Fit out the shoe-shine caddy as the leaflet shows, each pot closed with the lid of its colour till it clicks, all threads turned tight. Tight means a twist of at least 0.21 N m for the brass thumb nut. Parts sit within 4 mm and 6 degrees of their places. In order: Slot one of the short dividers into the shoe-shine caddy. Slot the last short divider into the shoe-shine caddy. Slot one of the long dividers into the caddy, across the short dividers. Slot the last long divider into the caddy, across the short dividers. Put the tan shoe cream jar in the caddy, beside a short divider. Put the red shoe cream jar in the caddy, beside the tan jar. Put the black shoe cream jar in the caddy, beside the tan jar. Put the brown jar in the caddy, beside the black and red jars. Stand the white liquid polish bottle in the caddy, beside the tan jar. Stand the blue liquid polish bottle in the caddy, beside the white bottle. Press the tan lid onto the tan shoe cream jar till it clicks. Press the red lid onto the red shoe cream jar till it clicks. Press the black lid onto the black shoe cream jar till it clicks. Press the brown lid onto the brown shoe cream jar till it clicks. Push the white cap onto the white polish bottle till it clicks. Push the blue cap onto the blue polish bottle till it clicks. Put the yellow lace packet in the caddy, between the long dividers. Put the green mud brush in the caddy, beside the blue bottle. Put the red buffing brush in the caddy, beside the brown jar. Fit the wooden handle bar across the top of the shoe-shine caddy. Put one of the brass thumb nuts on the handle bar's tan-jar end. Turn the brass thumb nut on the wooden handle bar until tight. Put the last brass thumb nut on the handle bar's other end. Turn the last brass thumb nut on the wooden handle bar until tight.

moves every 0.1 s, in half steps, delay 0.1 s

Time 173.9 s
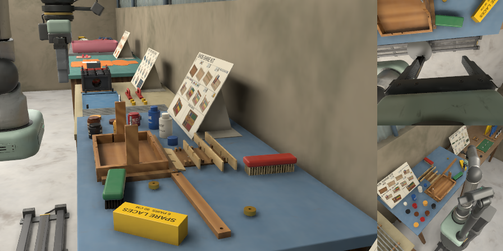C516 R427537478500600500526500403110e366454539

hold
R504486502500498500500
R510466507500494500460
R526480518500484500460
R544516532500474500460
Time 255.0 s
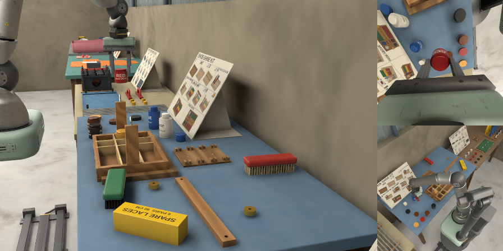C516 R437554613501600500400501497048e374455565

R483478477498504501500
R490488487
R495496494500502500500
R499498498
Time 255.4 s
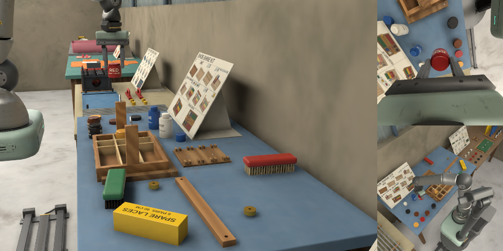C516 R433550608501600500400501500048e366453561

hold
R500500500
hold
B500497500
B500488500
B500476500
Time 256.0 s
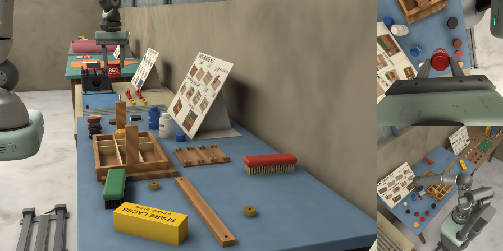C516 R433550608501600500400501500048e366453560

B500463500
B500453500
B500445501
B500440501
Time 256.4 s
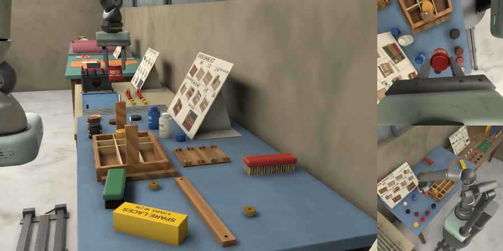C516 R437550593501600500400501500048e369453546

B500438500
B500439500
B500442500
B500447500
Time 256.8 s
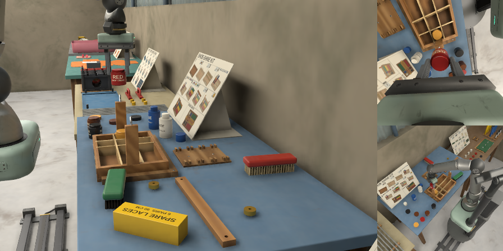C516 R444550567501600500400501500048e376453520

B500456500
B500466501
B500478501
B500490500
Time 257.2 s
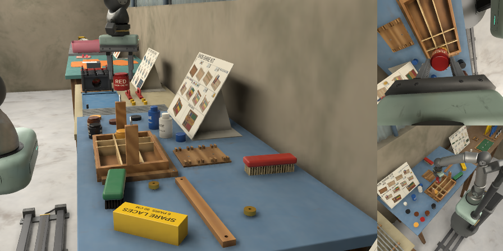C516 R449550547501600500400501500048e382453500

hold
hold
hold
hold
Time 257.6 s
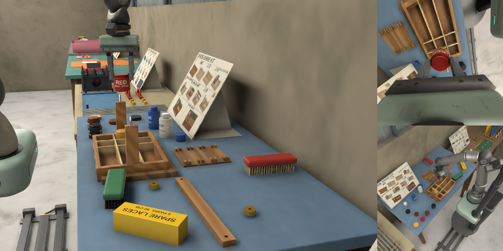C516 R450550545501600500400501500048e382453498

R500522500
R500546500
R502568499
R500584500
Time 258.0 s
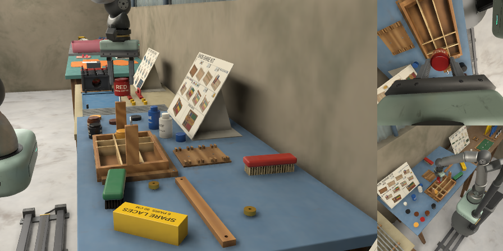C516 R450555545500600500400500500048e384454499

R500590500
R500590500
R500580500
R500568500
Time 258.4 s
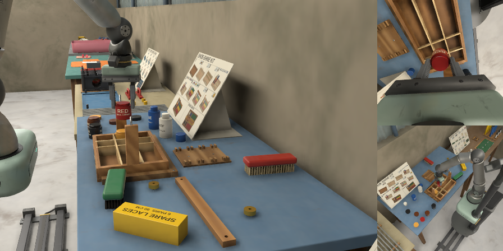C516 R450575545500600500400500500048e395457504

R499548498
R499530498
R500516500
R500508500
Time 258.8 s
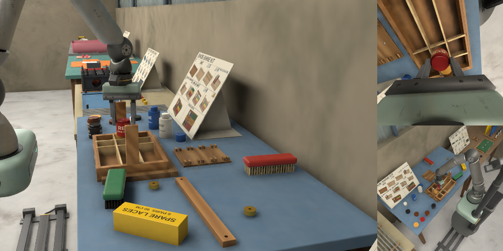C516 R450586545501600500400501500048e403460507

hold
hold
hold
R500500500
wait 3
R500516500501500502500
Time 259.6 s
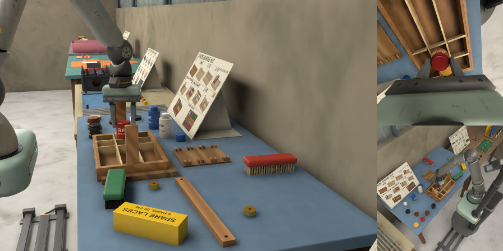C516 R450587545501600500400501500048e403460508

R501532502
R501538502
R498536501
R499532498
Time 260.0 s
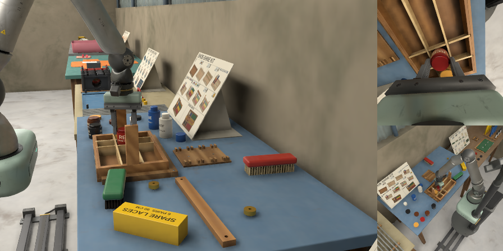C516 R450594545500600500400500500048e408462510

R500524500
R500516500
R500508500
hold
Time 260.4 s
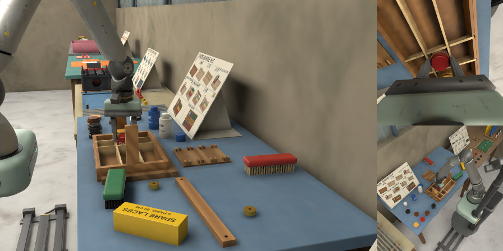C516 R450599545500600500400500500048e411465513

hold
R500502500500502500510
R500502500500502500505
R500502500500500500500
hold
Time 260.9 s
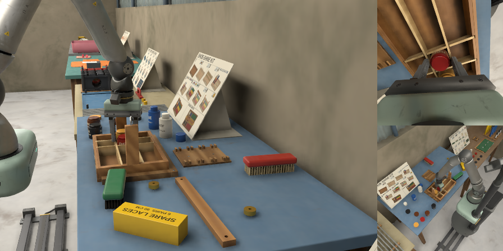C516 R450599545500600500400500501056e412465513

R500484500
R500458500
R500432500
R500410500
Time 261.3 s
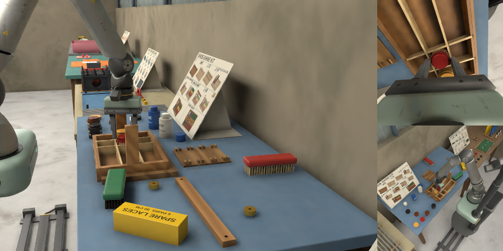C516 R450595545500600500400500501053e409463511

R498398501
R500394500
R500394503498498501500
R495396506
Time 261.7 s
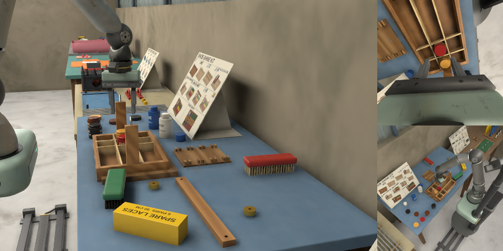C516 R450573545500600500400500500053e394456503

R482416523496490501512
R462448546490478500500
R448488564484472499500
R444524569484468499500
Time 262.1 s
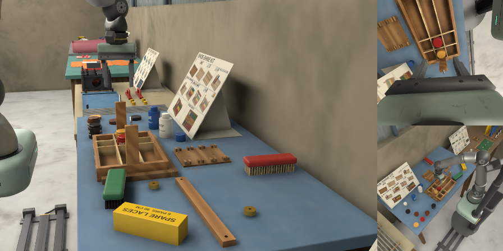C516 R445555551500600497400500492065e384454500

R445544570486468498500
R445548570486468495500
R444548572486468495500
R444550572486468495500e536524558
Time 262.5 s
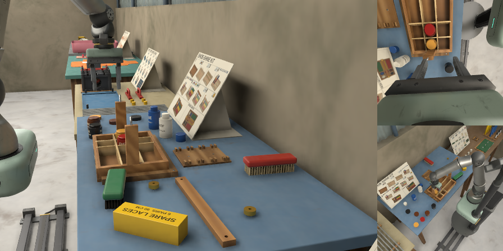C516 R433563566505599485405500468065e390456509

R447554569488470494500
R450560564491472494500
R459570553492476496500
R473580535495484496500
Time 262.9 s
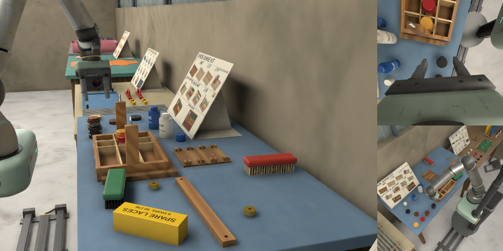C516 R421575581513597478415500447065e396463524

R486576518498490497500
R495556506
R498532501
R500518500
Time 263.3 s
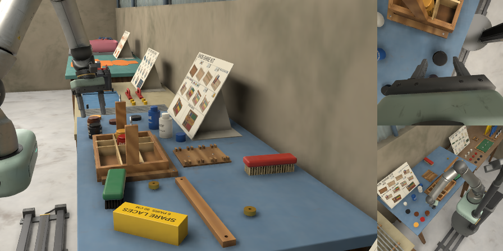C516 R417590586518596476420500439065e400470537

R500508500
hold
hold
hold
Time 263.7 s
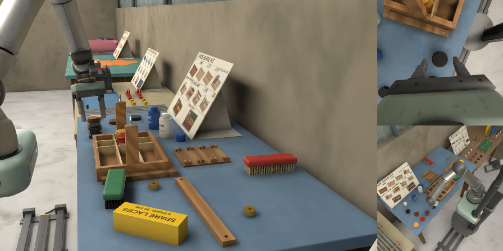C516 R417593586518596477420500440065e401471538

R501518502
R501536502
R500536500
R500524500
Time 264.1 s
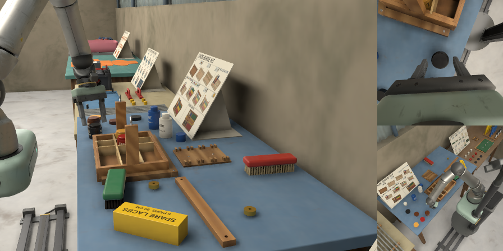C516 R417598586517596476420500440065e402473540

R500514500
R500508500
R500504500
hold
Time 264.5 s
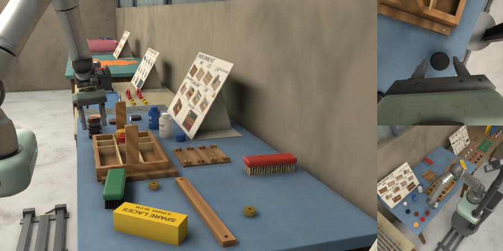C516 R417601586517596477420500440065e402475542

hold
hold
R500500500500500500460
R500500500500500500460
R500500500500500500460
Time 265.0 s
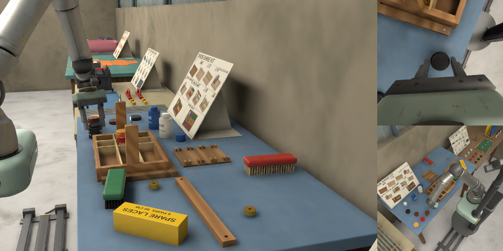C516 R417601586518596477420500440048e402475542

R500500500500500500490
R499486498500500500490
R499462498500500500490
R505444486500494500500
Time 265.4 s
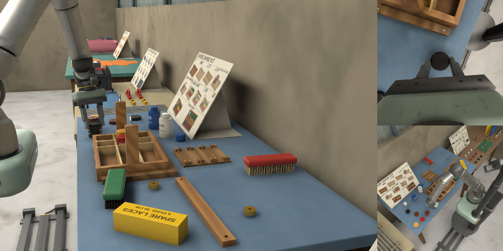C516 R417598586517596477420500440047e402474542

R518436467500484500500e489458438
R527448445500474500500
R531474435500468500500
R532494432499466498500
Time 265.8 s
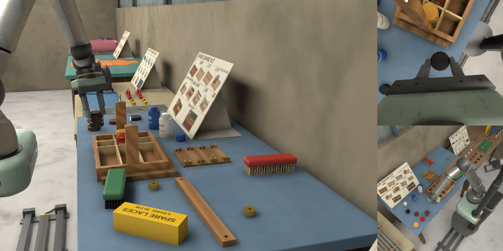C516 R421587577521596480430500428047e399466530

R533500433497468500500
R531500435498468501500
R529500439500470500500
R522498449500476500500
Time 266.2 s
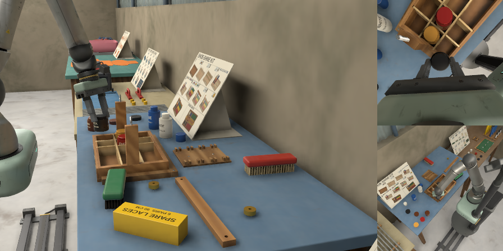C516 R428587563525596485450500413047e396460519

R515498467500484500500
R510500480500490500500
R506500488
R504500495500498500500
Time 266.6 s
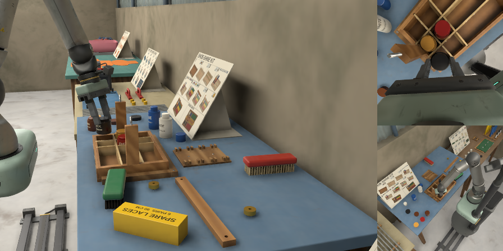C516 R431587556527596489461500408047e394458513

hold
hold
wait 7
R500516500
R500532500
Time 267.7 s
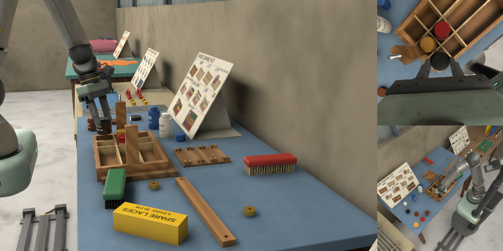C516 R432587556527596489461500408047e394458513

R501538502
R500536500
R498530501
R500524500
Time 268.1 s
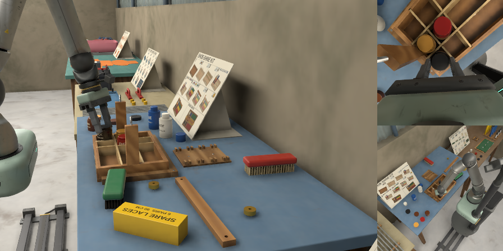C516 R432594556527596489461500408047e399461518

R499516498
R499508498
R500502500
hold
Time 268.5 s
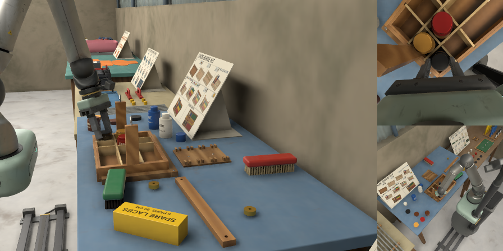C516 R432598556527596489461500408047e400463521

hold
R500502500500500500510
R500502500500500500505
hold
